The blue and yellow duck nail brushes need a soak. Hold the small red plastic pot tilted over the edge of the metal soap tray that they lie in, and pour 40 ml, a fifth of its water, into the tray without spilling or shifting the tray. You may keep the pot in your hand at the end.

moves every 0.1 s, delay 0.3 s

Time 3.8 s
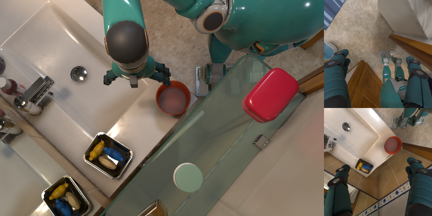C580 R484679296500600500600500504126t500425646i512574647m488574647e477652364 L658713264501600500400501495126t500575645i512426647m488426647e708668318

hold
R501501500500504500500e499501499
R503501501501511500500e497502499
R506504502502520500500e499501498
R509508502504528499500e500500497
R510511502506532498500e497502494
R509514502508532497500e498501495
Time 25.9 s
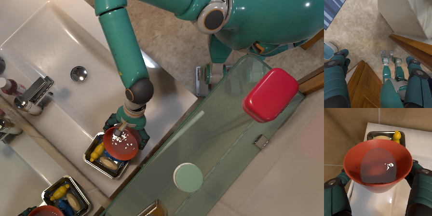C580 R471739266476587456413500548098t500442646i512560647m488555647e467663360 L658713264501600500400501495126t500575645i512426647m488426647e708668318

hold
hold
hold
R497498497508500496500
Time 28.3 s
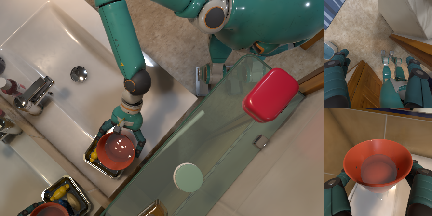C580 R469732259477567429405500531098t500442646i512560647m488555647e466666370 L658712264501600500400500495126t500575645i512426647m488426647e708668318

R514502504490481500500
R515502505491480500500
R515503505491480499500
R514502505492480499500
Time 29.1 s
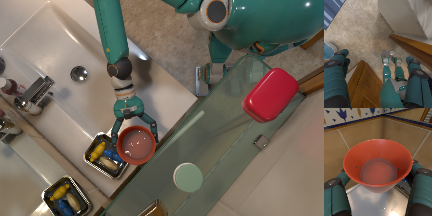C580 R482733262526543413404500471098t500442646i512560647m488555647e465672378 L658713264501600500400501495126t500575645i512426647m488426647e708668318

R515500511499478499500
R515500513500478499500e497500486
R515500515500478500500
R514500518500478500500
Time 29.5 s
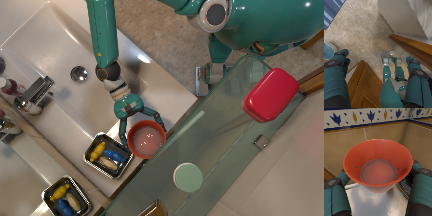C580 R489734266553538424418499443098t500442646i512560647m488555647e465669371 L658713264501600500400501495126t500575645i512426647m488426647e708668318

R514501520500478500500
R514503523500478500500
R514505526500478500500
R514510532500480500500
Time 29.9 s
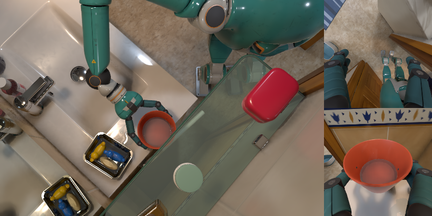C580 R496734274575537446442500419098t500442646i512560647m488555647e463670366 L658713264501600500400501495126t500575645i512426647m488426647e708668318

R515516536501482500500
R514522535501487500500e498504498
R512526529500493500500e497505500
R507526519
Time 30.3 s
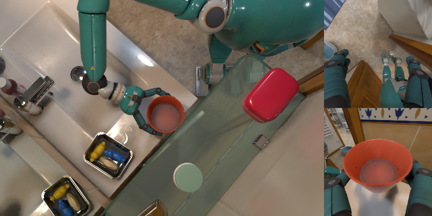C580 R502738288588537472470500405098t500442646i512560647m488555647e462670363 L658713264501600500400501495126t500575645i512426647m488426647e708668318

R503524510
R502516505
R501507501
R500502500
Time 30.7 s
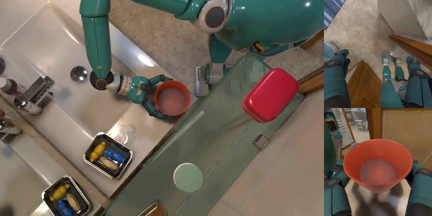C580 R507749299591537480479500402098t500442646i512560647m488555647e461673361 L658712264501600500400500495126t500575645i512426647m488426647e708668318

hold
hold
R500500500t500516501i500488502m500486501
Rt500505501i500496501m500495501
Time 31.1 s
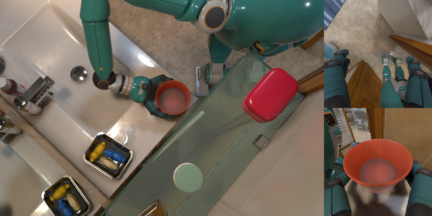C580 R507752300591537480479500402098t500442646i512560647m488555647e460674360 L658713264501600500400501495126t500575645i512426647m488426647e708668318

Rt500499500i500501500m500501500
Rt500498500i500502500m500502500
Rt500497500i500503500m500503500
Rt500496500i500504500m500504500
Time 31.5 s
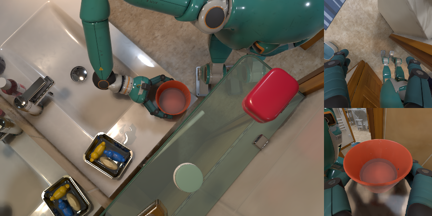C580 R507752300591538480479500402100t500441646i512561648m488556647e460674360 L658713264501600500400501495126t500575645i512426647m488426647e708668318

Rt500487500i500510500m500514500
Rt500488500m500515500
Ri500506500
Rt500496499i500502499
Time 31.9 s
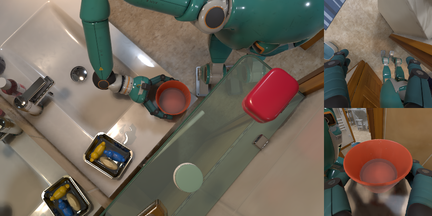C580 R507752300591538480479500402109t500437646i512565647m488560647e460674360 L658713264501600500400501495126t500575645i512426647m488426647e708668318

hold
Rt500499500
hold
Ri500501500
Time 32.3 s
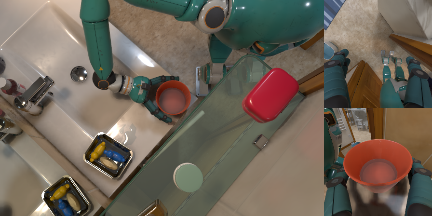C580 R507752300591538480479500402126t500426646i512573647m488574647e460674360 L658713264501600500400501495126t500575645i512426647m488426647e708668318

hold
hold
hold
R498499500
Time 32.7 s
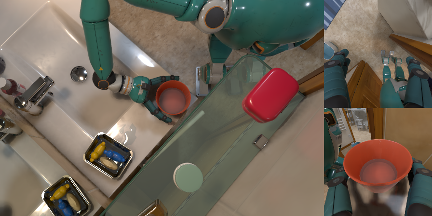C580 R507752300591538480479500402126t500425646i512574646m488574647e460674360 L658713264501600500400501495126t500575645i512426647m488426647e708668318

R496497501
R494492502
R492486502
R490479502
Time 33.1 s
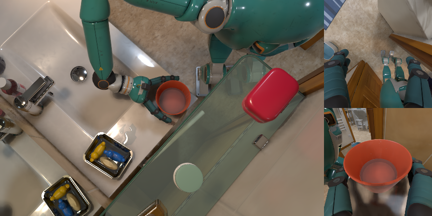C580 R507752300591537480479500402126t500425646i512574647m488574647e461673361 L658713264501600500400501495126t500575645i512426647m488426647e708668318

R490473502
R491470502e508491515
R493470502e508492515
R495475501e506494511
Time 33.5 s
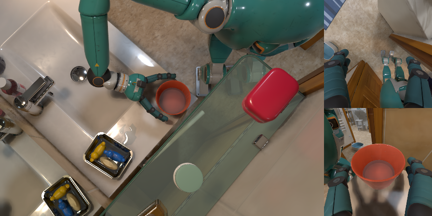C580 R503744301590538480479500402126t500425646i512574647m488574647e463669365 L658713264501600500400501495126t500575645i512426647m488426647e708668318

R496483500
R498492500
hold
R500499500
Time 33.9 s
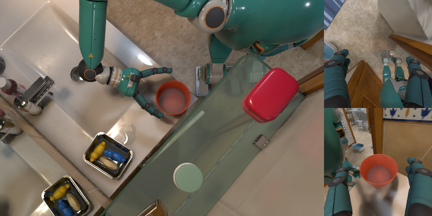C580 R500733301590538480479500402126t500425646i512574647m488574647e466666371 L658712264501600500400501495126t500575645i512426647m488426647e708668318

hold
R500500500
hold
hold
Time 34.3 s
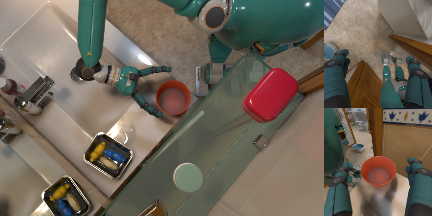C580 R499731301591538480479500402126t500425646i512574647m488574647e466666371 L658713264501600500400501495126t500575645i512426647m488426647e708668318

hold
hold
hold
hold
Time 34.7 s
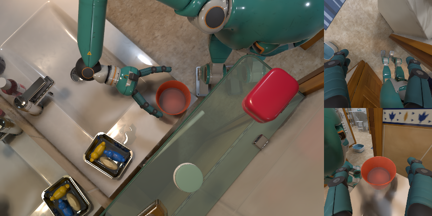C580 R499731301591538480479500402126t500425646i512574647m488574647e466666371 L658713264501600500400501495126t500575645i512426647m488426647e708668318

hold
hold
hold
hold
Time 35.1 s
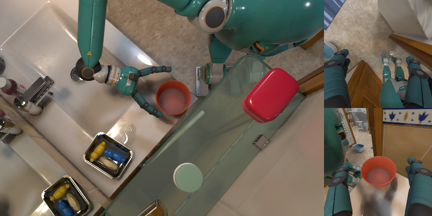C580 R500731301591538480479500402126t500425646i512574647m488574647e466666371 L658713264501600500400501495126t500575645i512426647m488426647e708668318

hold
hold
hold
hold
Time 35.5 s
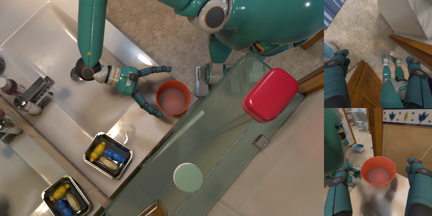C580 R500731301591538480479500402126t500425646i512574647m488574647e466666371 L658713264501600500400501495126t500575645i512426647m488426647e708668318

done
